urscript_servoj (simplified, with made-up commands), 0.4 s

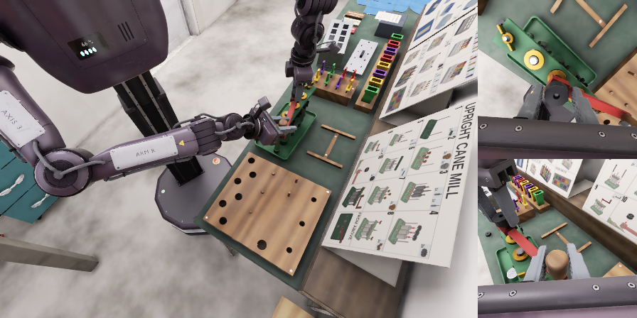R joints 48 -2 -92 78 -14 -14 51, 357 339 206, 11 88 -47, 99 -13 0, 28. L joints 75 106 -98 123 -68 -9 164, 265 447 206, 0 0 -100, 86 -51 0, 42. Torso joints 832. Base. Camera 680 18 766, -47 20 -86, 53 84 -9
right: servoj([0.8397, -0.0361, -1.6102, 1.3644, -0.2470, -0.2439, 0.8892])
right: rq_move(189)
left: servoj([1.3055, 1.8557, -1.7161, 2.1469, -1.1851, -0.1544, 2.8655])
left: rq_move(158)
set_torso([0.832])
set_base([0.000, 0.000, 0.0000])

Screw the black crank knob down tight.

right: servoj([0.8358, -0.0375, -1.6100, 1.3637, -0.2419, -0.2516, 0.8896])
left: servoj([1.2773, 1.8523, -1.6906, 2.1456, -1.1823, -0.1465, 2.0735])
left: rq_move(255)
set_base([0.000, 0.000, -0.0003])
